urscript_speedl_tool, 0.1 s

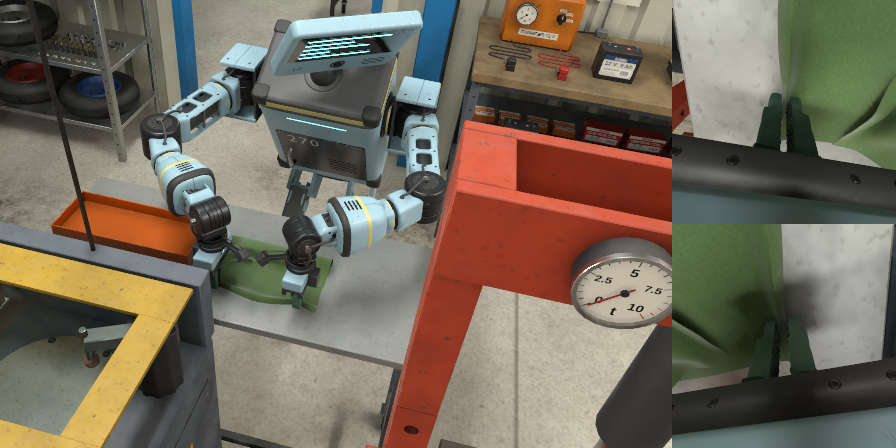R -207 1059 995, 0 100 1, -27 1 -96, 11. L -6 1059 944, 0 100 1, 27 -1 96, 7. Base. Camera 1072, 5 65 76, 100 -8 0

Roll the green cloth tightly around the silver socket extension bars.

speedl(in_tool([-0.003, -0.001, -0.014, 0.04, 0.00, -0.01]), a=5) # right
rq_move(243) # right
speedl(in_tool([0.004, -0.002, -0.010, 0.00, 0.00, 0.00]), a=5) # left
rq_move(245) # left
set_base([0.000, 0.000, 0.00])
